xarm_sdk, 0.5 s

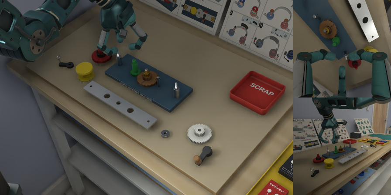R 473 -187 107, 1 0 -100, 15 99 0, 37, tips 0 -27 136, 23 13 136, -23 13 136. Base. Camera -441 -454 894, 67 16 -72, 13 -99 -9
arm.set_servo_cartesian([473.0, -186.9, 107.1, -179.9, 0.4, 171.5])
arm.set_gripper_position(213)
arm.move_thumb(0.0, -27.1, 136.2)
arm.move_index(23.1, 13.4, 136.2)
arm.move_middle(-23.2, 13.4, 136.2)
base.move(0.0, 0.0, 0.0)

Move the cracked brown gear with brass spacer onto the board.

arm.set_servo_cartesian([429.4, -255.0, 72.5, -179.6, 0.1, 175.5])
arm.set_gripper_position(215)
arm.move_thumb(0.0, -27.0, 136.3)
arm.move_index(23.3, 13.6, 136.1)
arm.move_middle(-23.4, 13.6, 136.1)
